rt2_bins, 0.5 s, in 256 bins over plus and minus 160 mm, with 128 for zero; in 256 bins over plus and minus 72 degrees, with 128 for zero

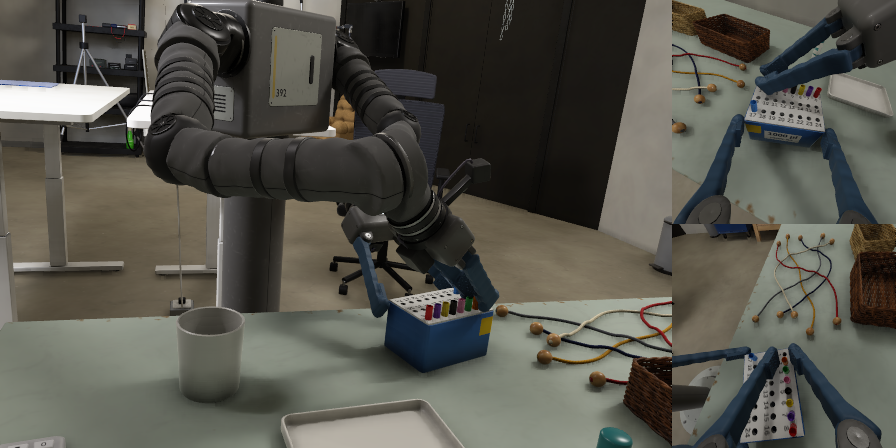R 678 -330 92, 30 66 -69, 91 -42 0, 16. L 592 -330 59, 74 -34 -57, -42 -91 0, 119. Camera 887 -1040 372, -51 82 -27, 83 54 8

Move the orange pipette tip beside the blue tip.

0 128 128 129 128 128 128 241 128 128 128 128 128 128 33
